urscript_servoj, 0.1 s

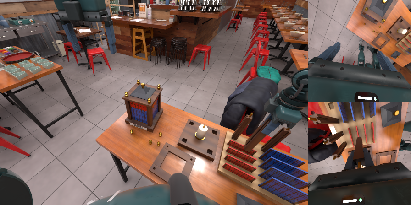R joints 101 62 -107 98 -86 83 -35, 465 -343 263, 0 -1 -100, -94 35 0, 24. L joints 138 40 -120 82 124 -99 34, 476 263 510, 0 0 -100, 0 -100 0, 110. Torso joints 469. Base. Camera 112 14 644, 74 13 -66, 17 -99 0
servoj([1.7628, 1.0867, -1.8611, 1.7080, -1.5005, 1.4469, -0.6070]) # right
rq_move(200) # right
servoj([2.4077, 0.7005, -2.1031, 1.4244, 2.1626, -1.7259, 0.6002]) # left
rq_move(0) # left
set_torso([0.469])
set_base([0.000, 0.000, 0.0000])

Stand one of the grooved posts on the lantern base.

servoj([1.7082, 0.9782, -1.8526, 1.7269, -1.5182, 1.3965, -0.4839]) # right
rq_move(254) # right
servoj([2.4077, 0.7012, -2.1032, 1.4254, 2.1626, -1.7252, 0.6005]) # left
set_base([0.000, 0.000, -0.0004])
